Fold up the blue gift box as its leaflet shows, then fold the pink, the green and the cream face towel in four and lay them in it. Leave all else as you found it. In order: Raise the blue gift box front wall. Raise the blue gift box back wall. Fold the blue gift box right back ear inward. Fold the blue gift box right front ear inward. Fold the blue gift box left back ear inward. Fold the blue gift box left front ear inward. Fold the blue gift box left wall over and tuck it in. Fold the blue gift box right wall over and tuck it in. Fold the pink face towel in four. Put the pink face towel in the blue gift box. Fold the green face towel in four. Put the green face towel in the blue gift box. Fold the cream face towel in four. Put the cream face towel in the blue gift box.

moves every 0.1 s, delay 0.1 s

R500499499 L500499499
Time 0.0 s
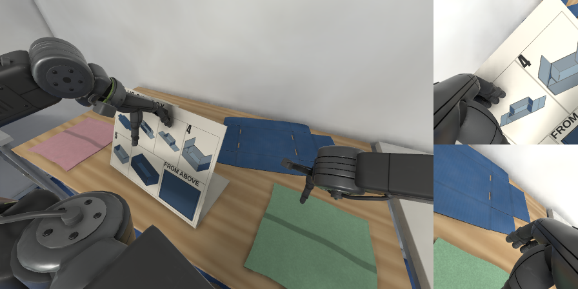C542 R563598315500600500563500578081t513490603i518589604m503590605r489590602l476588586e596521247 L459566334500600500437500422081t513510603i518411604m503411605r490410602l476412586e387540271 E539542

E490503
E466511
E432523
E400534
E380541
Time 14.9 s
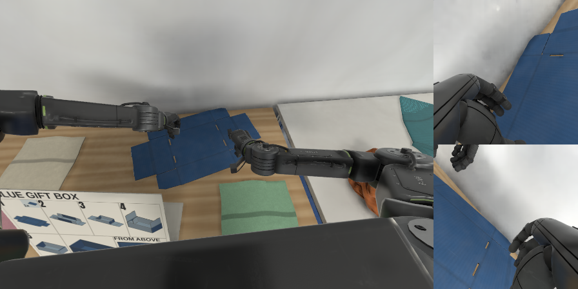C557 R514635333489595529465469589033t513506597i513566592m505536563r492534556l482533550e602589287 L459633349500600500480500402040t513486604i518434605m503433605r490435602l477433592e399549293 E494557

R485533480t499499499i500500499m501500500l501500500 L498540498t500500501i500503500
R488528483t500502498i500501500 L498533498t501490498i500505499
R492517488t500506497i501496499m500500499 L498521498t502473492i500514497m500506498
Rt501517495i502485495m500500497r500500498l500500498 Lt500496499i500502500m500502500
R499502497t500500499i500502501m499500500r500501500l499500500 Lt499508502i500496501
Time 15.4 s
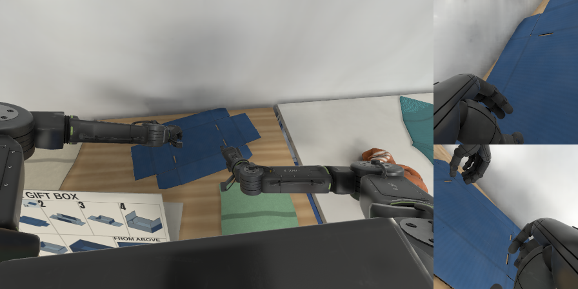C557 R508648326489595529465469588025t513512592i514564591m506536562r492533555l483533550e596598284 L458649349500600500480500402020t513474603i518443604m503439605r490439602l477437592e402561293 E494557

Rm500500501r500500501l500500501 Lt499516504m500498501
Rr500500501
Rt500497500
R500501500499500500500t500499500 L500501500
R500505500497500499500 L500503500
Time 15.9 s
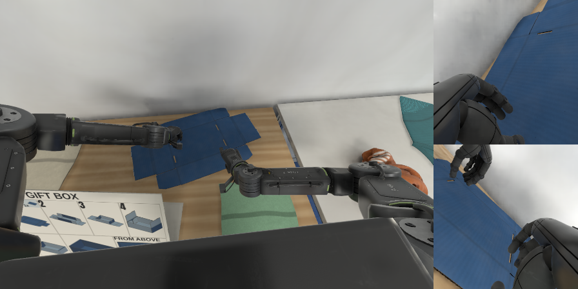C557 R508649325489595529465469588025t513513591i514565592m505536562r492534556l482533550e595598284 L458650349500600500480500402029t513482604i518440605m503439605r490439602l477437592e402561293 E494557

R500509500494500498500 L501506499
R500512500493500497500 L500508499
R500514500492500497500 L500510499
R500515500491500496500 L500510499
R500514500491500496500 L500510499
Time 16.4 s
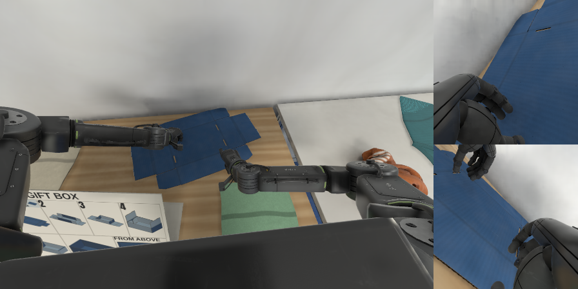C557 R508653325491597522465477591026t513513591i514566592m505536562r492534555l482533550e594599285 L458653349500600500480500402030t513482604i518439605m503439605r490439602l477437592e402563293 E494557

R500512500492500497500 L500509499
R499509500495500498500e495497507 L500507499
R500507500497500499500e496498505 L501505499
R500505500 L500505499
R500503499 L500504499
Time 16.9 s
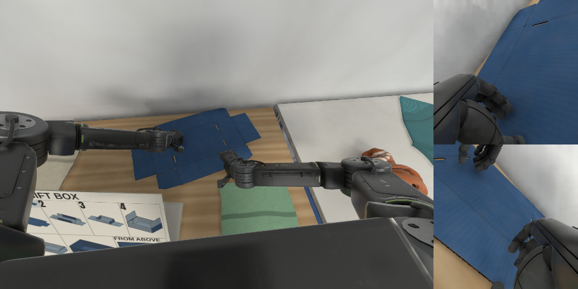C557 R508658325495599512464487592026t513513591i514566592m505536562r492534555l482533550e591598288 L458657349500600500480500402030t513482604i518439605m503439605r490439602l477437592e403566293 E494557

R500502499 L500504499
L500503499
R500501499 L500503499
hold
hold
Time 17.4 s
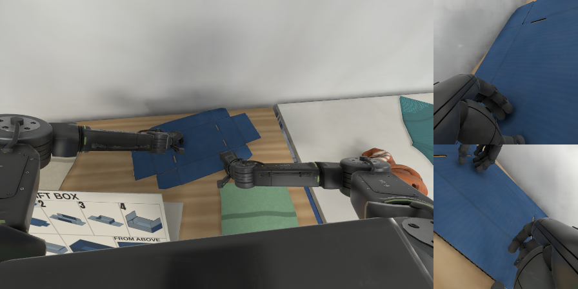C557 R508660325496599511464488592026t513513591i514566592m505536562r492534555l482533550e591599288 L458659349500600500480500402030t513482604i518439605m503439605r490439602l477437592e404568293 E494557

hold
R500501501 L500501499
R500502502 L500502499
R499503501
R499502500 L500503499
hold
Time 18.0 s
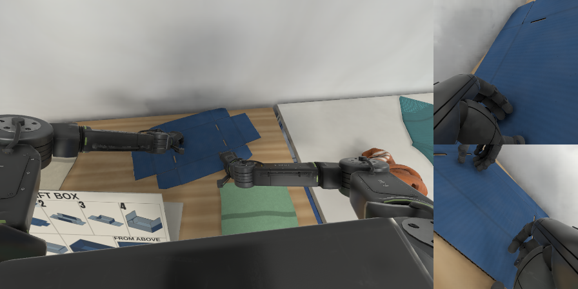C557 R508660326496599511464488592026t513513591i514566592m505536562r492534555l482533550e591599288 L458659349500600500480500402030t513482604i518440605m503439605r490439602l477437592e404568294 E494557

R500501500
hold
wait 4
R500500500 Lt500499500
R500501501
R500502501
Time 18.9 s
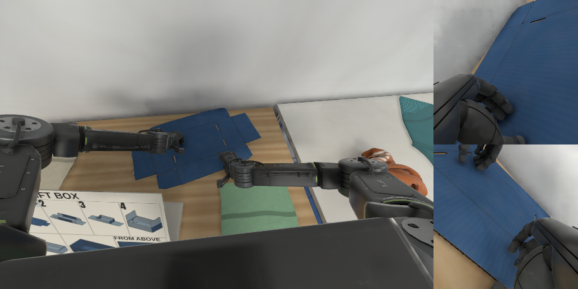C557 R508661326496599511464488592026t513513591i514566592m505536562r492534555l482533550e590599288 L458659349500600500480500402030t512482604i518440605m503439605r490439602l477437592e404568294 E494557

R500503500
Li500499501
Lm500500501
hold
hold
hold
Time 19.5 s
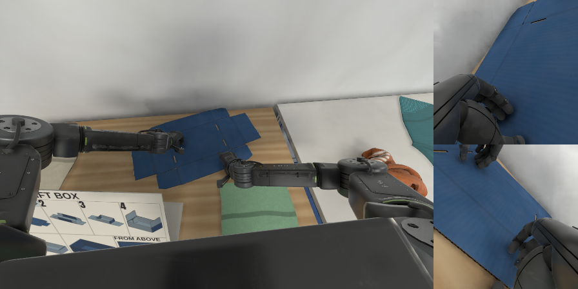C557 R508662327496599511464488592026t513513591i514566592m505536562r492534555l482533550e590600288 L458659349500600501480501402029t512482604i517440606m503440606r490439602l477437592e404568294 E494557

Lt500499501i501498500m500499500
Li501497500
hold
R499500500 Li500499500
Lt501500500i499501500
Lm500501500
hold
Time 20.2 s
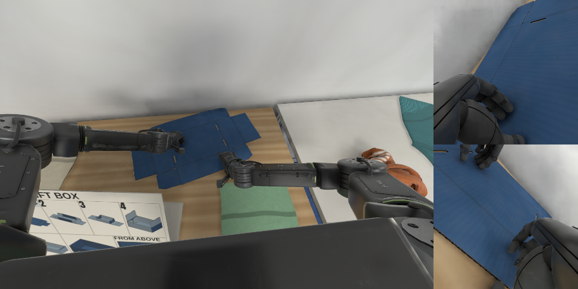C557 R507662327495599511464488592026t513513591i514566592m505536562r492534555l482533550e590600288 L458659349500600500480500402030t512481605i518438606m503439606r490439602l477437592e404568294 E494557

Li500501500
Lt501500499i500501499
Li500502499
R500500500
R500501501 Lt501500500i500501500
L500503498i500499500
R500501500
Lm500499500
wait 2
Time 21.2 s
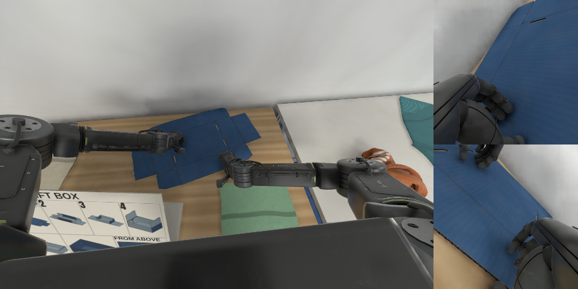C557 R507663327496599511464488592026t513513591i514566592m505536562r492534555l482533550e590600288 L458659349500600500480500402030t512482604i518439605m504440605r490439602l477437592e404568294 E494557

R499500501501500500500 Lt501496500i500501500m500501500
R499500502502500501500 Lt501488498i500505500m500503500
R499500503503500501500 Lt502481495i500509498m500505499
R499499503503500501500 Lt502481495i500509498m500505499
R499499503503500501500 Lt500509502i500497501m500498501
R498499503 Lm500496502
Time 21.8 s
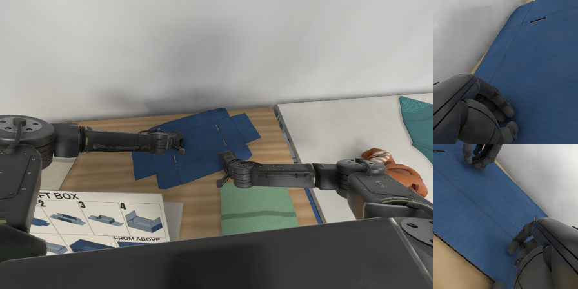C557 R507663328495599514464485592026t513513591i514566592m505536562r492534555l482533550e590600287 L458660349500600500480500402007t514465600i518447603m504443604r490439602l477437592e404569294 E494557

R499500502502500501500 Li500491502m500495502
R499500503 Lt499509501i500492501m500495501
R499500503 Lt499507501i500494501
R498500503 Lt499507501i500495501m500496501
R498499503t500502499 Lt499507501
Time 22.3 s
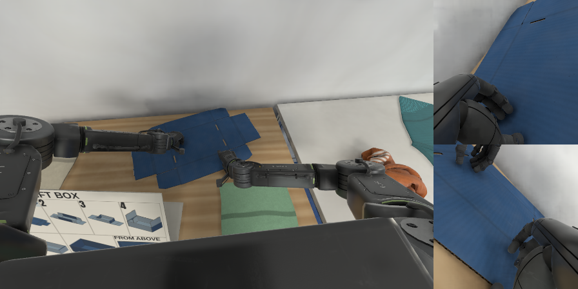C557 R506662329494599516464483592027t513511591i514566592m505536562r492534555l482533550e589601288 L458659350500600500480500402027t513480604i518440605m504439605r490439602l477437592e404569294 E494557

R498498503
R499496503t500503499 Lt500506501
R498495503t501504499
R498494503 Lm499499500
R498493503
Rt500505498 Lt500504500i500498500m500500501
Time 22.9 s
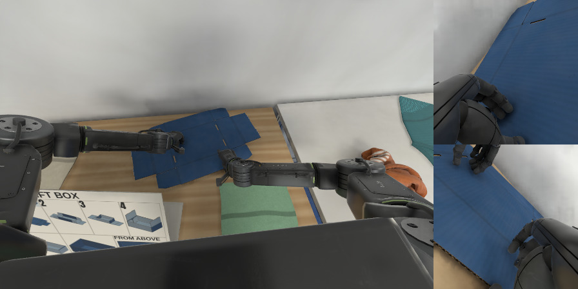C557 R506661330494599516464483592028t514510592i514566592m505536562r492534555l482533550e589600288 L458659350500600500480500402032t512483605i518438606m503438605r490439602l477437592e404568294 E494557

Rt500506497 Li500499500m500501500
Lt500503500
Rt499507497 Lm500502500
Rt499506497 Lt501501500i501500500
Rt499506496 Li501501500m501502500
